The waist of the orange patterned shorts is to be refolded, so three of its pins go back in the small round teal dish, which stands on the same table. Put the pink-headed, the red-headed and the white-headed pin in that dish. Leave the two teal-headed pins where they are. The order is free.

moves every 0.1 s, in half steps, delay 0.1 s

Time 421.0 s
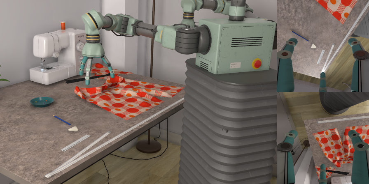C519 R568589716500600500406500467142t500418647i571541647m429541647e637540725 L455601599500600500594500534142t500582647i571459647m429459647e484553661

R503498499 L503496499
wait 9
R503500497 L503502499
R503510497e498514499 L503510499e503518503
R503524499e498528499 L503524499e503530503
R503540499e498544499 L503538499e503544503
R503550499e497554501 L503550499e501556503
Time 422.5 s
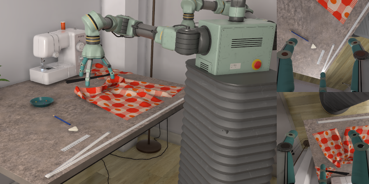C519 R568591716500600500406500466142t500418647i571541647m429541647e637542725 L455604599500600500594500534142t500582647i571459647m429459647e484555661

R503558499e497560501 L503558499e501566503
R503560499e497562501 L503560499e501566503
R503556499e497560501 L503556497e501562503
R503550499e498552499 L503548497e501556503
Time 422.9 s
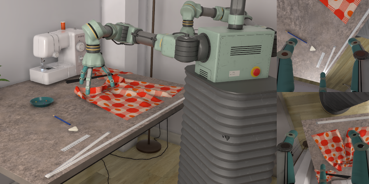C519 R568601716500600500406500466142t500418647i571541647m429541647e637551725 L455613599500600500594500534142t500582647i571459647m429459647e484565661

R503546497e498550499 L503546499e501554503
R503548499e498552499 L503548499e503556503
R503550499e498554499 L503550499e503556503
R503554499e498558499 L503552499e503560503
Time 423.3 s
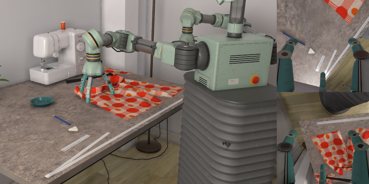C519 R568610716500600500406500467142t500418647i571541647m429541647e637560725 L455622599500600500594500534142t500582647i571459647m429459647e484574661

R503556499e498560499 L503554499e503562503
R503554499e498560499 L503554499e503562503
R503554499e498560499 L503554499e503560503
R503554499e498560499 L503554499e503560503
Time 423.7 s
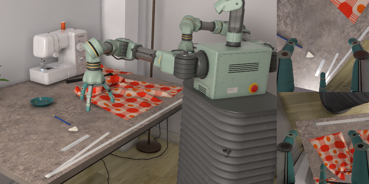C519 R568620716500600500406500467142t500418647i571541647m429541647e637569725 L455632599500600500594500534142t500582647i571459647m429459647e484584661

R503552497e498558499 L503550499e503558503
R503544499e499550497 L503542499e503552503
R503530499e501536498 L503528499
R503514499e498520499
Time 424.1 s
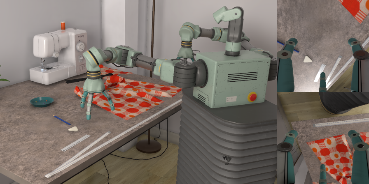C519 R568629716500600500406500467142t500418647i571541647m429541647e637579725 L455641599500600500594500534142t500582647i571459647m429459647e484593661

hold
hold
hold
hold
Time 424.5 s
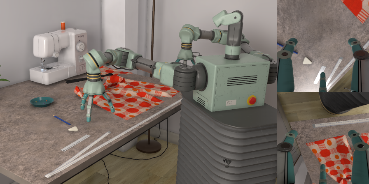C519 R568631716500600500406500467142t500418647i571541647m429541647e637581725 L455643599500600500594500534142t500582647i571459647m429459647e484595661

hold
R498498499502498501500 L501498503t500499500i499501500m501501500
R475496503514482501500 L497496525500506500500t500491500i492505500m508505500
R450494506528464500500 L492496553500512500500t500488500i490506500m510506500
R430492509537452499500 L489494573500518500500t500489500i490505500m510505500
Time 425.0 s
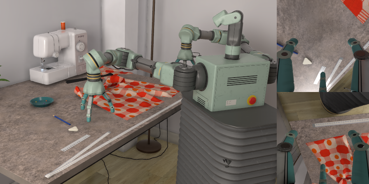C519 R567631716500600502407500464142t500418647i571541647m429541647e636581725 L455643600500600500594500533142t500579647i568461647m432461647e484595662

R423492511541446499500 L488494579500518500500t500492500i491505500m510505500
R422492512543446500500 L488492581500518500500t500494500i490505500m510505500
R422492512543444500500 L490492582502518501500t500495500i490506500m509506500
R422492512543444500500 L490492582502520501500t500495500i491506500m509506500
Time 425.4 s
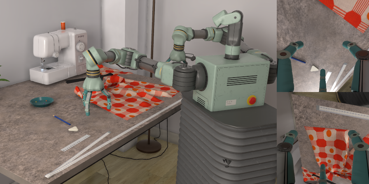C519 R554630719497597524421512440142t500418647i571541647m429541647e625575720 L452642613500600500597500523113t500566647i556468647m445468647e491596669

R422492512543444500500 L488492581502520501500t500493500i490506500m510506500
R422492512543446500500 L488492581500520500500t500492500i490506500m510506500
R424492513543446500500 L488492581500518500500t500492499i490506498m510506498
R424494513543446500500 L490492582500518500500t500492500i490506494m510506494
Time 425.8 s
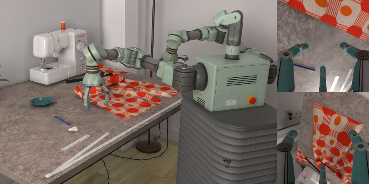C519 R540629722486589544444530423142t500418647i571541647m429541647e616571715 L450641627500600500599500512090t500558647i544475647m456475647e498596675

R425494516543444500500 L488492581502518501500t500491500i490506490m510506490e532500521
R423494515543444500500 L488492579501518503500t500491500i489506488m511506488
R425492516543444500500 L488492581501520503500t500488494i490505491m510505491
R424492513543444500500 L488492579500518500500t500488490i491505495m509505495
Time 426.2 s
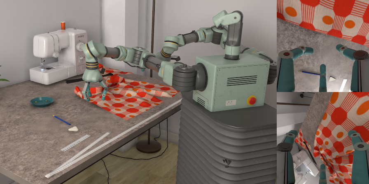C519 R527628725470576558470550419142t500418647i571541647m429541647e611572712 L447641641500600500600500502062t500547647i530483637m470483637e504597679

R425492516543444500500 L490492582500520500500t500488488i492505499m508505499
R423494515541444499500 L488492579500518500500t500489491i490506500m510506500
R425494516542446502500 L488492581502520501500t500491495i496503500m504503500
R425492516542446502500 L488492581502518501500t500493498i495503499m505503499
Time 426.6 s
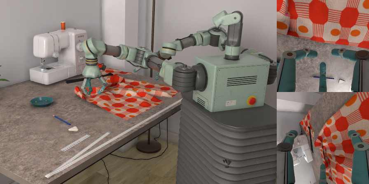C519 R513626728451561562496569428142t500418647i571541647m429541647e608575711 L445640654500600499600500490035t500532634i520489633m480489633e508597681

R427494517543444500500 L490492582502518501500t500495500
R429492517543444500500 L490492580500518500500t500496500i498501500m502501500
R433494517543444500500 L490492582500520500500t500493500
R442496516542446502500e500542511 L488492579502522501500
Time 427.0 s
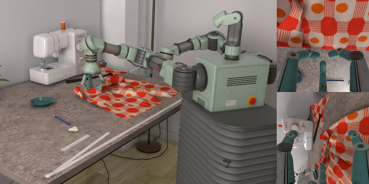C519 R499625731432547556516584449142t500418647i571541647m429541647e606581712 L443639668500600500598500480023t500524633i515491632m485491632e509598682

R449498515540446501500e502544511 L488494579502524501500t500498500
R444502517534452500500e489540500 L489498577502522501500t500499499i497502498m503502498
R434510519528462500500 L489506573501520503500t500498500i499500500m501500500
R420526524517476500500 L491522561t500498499i497501498m503501498
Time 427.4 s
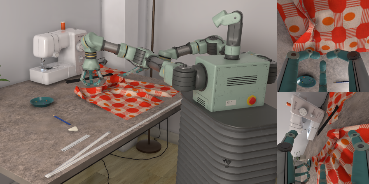C519 R488625733417535542528593477142t500418647i571541647m429541647e606587714 L440638682500600500594500467019t500519632i515492632m485492632e508598681

R413542526 L493538545t500499501i501499501m499499501
R432536521504496501500 L498536527500502500500
R461520511 L499522513
hold
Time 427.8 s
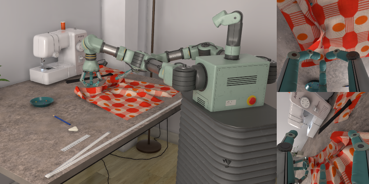C519 R474631738413533536531594487142t500418647i571541647m429541647e594596706 L438644691500600500593500462017t500518633i514492632m486492632e506603680

hold
hold
hold
hold
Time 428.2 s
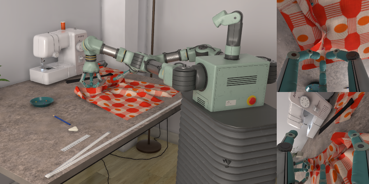C519 R472632738412532536530595488142t500418647i571541647m429541647e592597704 L438645692500600500592500462018t500518633i515491633m485491633e506604680

hold
R506496496 L503494497
R509494495 L506492496
hold
hold
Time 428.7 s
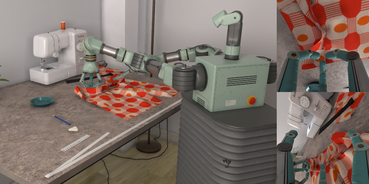C519 R472632738413532536530595487142t500418647i571541647m429541647e592597704 L438645691500600500592500462018t500518633i515491633m485491633e506604680

hold
hold
R497522501
R491542505
R488550504
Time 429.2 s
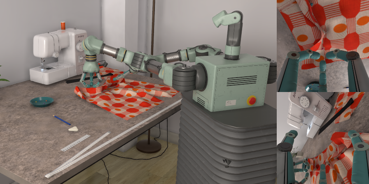C519 R472633738413532536530595488142t500418647i571541647m429541647e592598704 L439644691500600500592500462018t500518633i515491633m485491633e506604680

R490538503
R496528500
R496522499e486536480
R496518494502500501500e489560483
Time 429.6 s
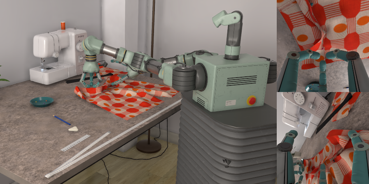C519 R470640739413532536530595488142t500418647i571541647m429541647e589605701 L438645691500600500592500462018t500518633i515491633m485491633e506604680

R499518497e496576483
R504518501e495566485
Re498540489
R508502501500500500500
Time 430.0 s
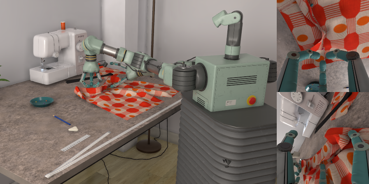C519 R469644740413532536530595488142t500418647i571541647m429541647e588615699 L438645691500600500592500462018t500518633i515491633m485491633e506604680

hold
hold
hold
hold
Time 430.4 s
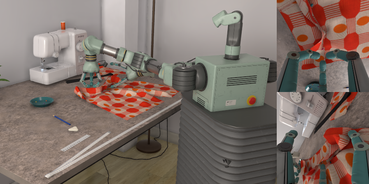C519 R469644740413532536530595488142t500418647i571541647m429541647e588616698 L439645691500600500592500462018t500518633i515491633m485491633e506604680

R506500496
R507502494
hold
hold
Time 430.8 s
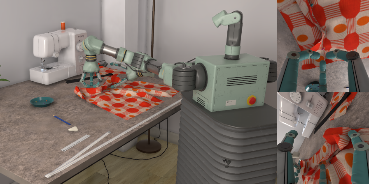C519 R469644740412532536530595488142t500418647i571541647m429541647e588616698 L439645691500600500592500462018t500518633i515491633m485491633e506604680

hold
hold
hold
hold
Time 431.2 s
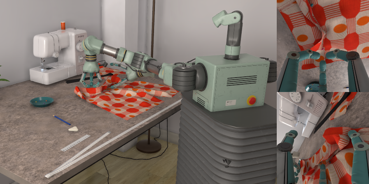C519 R469645740412532536530595488142t500418647i571541647m429541647e588617698 L439645691500600500592500462018t500518633i515491633m485491633e506604680

R509496495
hold
hold
hold
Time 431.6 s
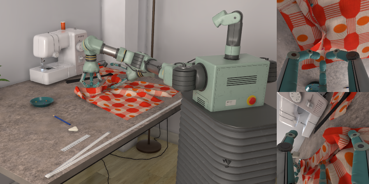C519 R469645740412532536530595488142t500418647i571541647m429541647e588617699 L438645691500600500592500462018t500518633i515491633m485491633e506604680

hold
R506498496
R506504496
R509508495502502501500
R509510495501502503500
R509510495
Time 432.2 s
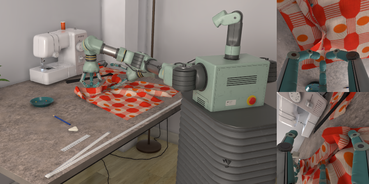C519 R469646740413532536530595488142t500418647i571541647m429541647e589618699 L438645691500600500592500462018t500518633i515491633m485491633e506604680

R509510495501502503500
R509514495501502503500
R509516495501502503500
R503494497500500500500i500504499m500504499
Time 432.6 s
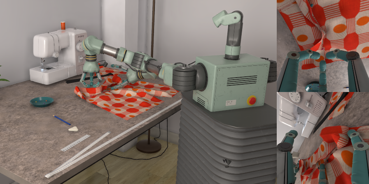C519 R470647740412530537528595488142t500418647i571538647m429538647e589621699 L439644691500600500592500462018t500518633i515491633m485491633e506604680

R501492498
Rm499507499
Ri500505499m500506499
Ri500505499
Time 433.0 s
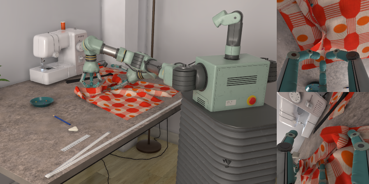C519 R470647740412531537528595488142t500418647i571539647m429539647e589620699 L438645691500600500592500462018t500518633i515491633m485491633e506604680

Rm500506499
L503504499
R505502498 L501532498500504500500
R505504498m499505498 L499558497500506500500
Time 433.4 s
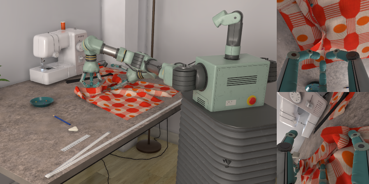C519 R470646740412530537528595489142t500418647i571541646m429540647e589620699 L439645691500600500592500462018t500518633i515491633m485491633e506604680

R505506498 L499566497
L499558497
R505508498 L501542498
R505508498 L501528498
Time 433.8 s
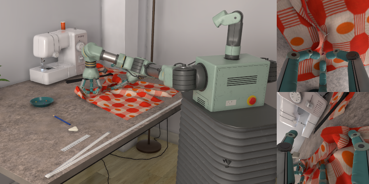C519 R470646740412530537528595489142t500418647i571541646m430540647e589620699 L438655691500600500591500459018t500518633i515491633m485491633e506612679

L503514499
Rm498507498
Ri500505500 L503500499
Rm498508498
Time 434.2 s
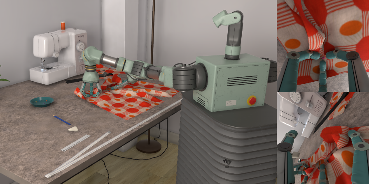C519 R470647740412530537528595489142t500418647i571540647m429539647e589620698 L438659691500600500591500459018t500518633i515491633m485491633e506615679

Ri500506499
Li501500500
Rm498509497
Ri500507498 L502500501501502498500t500495500i496503500m504503500
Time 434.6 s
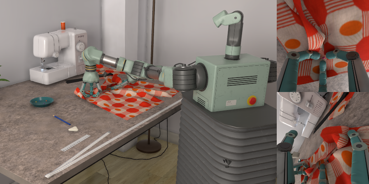C519 R470647740412530537528595489142t500418647i571540647m429539647e589620698 L438659691500600500591500459018t500517633i514491632m485491633e506615679

L500500500
Lt500495500m504503500
Rm498510497 Lt500495500i496502500m504502500
Ri500507498 Lt500495499i496502500m504502500
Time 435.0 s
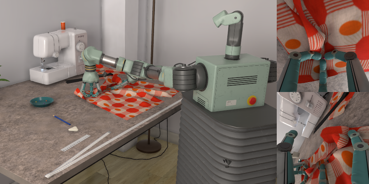C519 R470647740412530537528595489142t500418647i571540647m429540647e589620698 L438659691500600500591500459010t500513633i511494632m489494632e505615678

Lt500495499i496502500m504502500
Rm498510497 Lt500501500i496502500m499500500
Ri500508498m498511497 L503502499t500499499i498501499m502501499
L503502499t500496497i495503496m505503496
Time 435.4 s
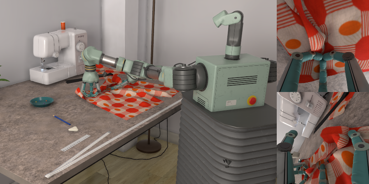C519 R470647740412530537528595489142t500418647i571540646m429540647e589620698 L438659691500600500591500459003t500509633i509495633m491495633e505614678

R503508497499500497500
Lt500496498
hold
Rm497511496
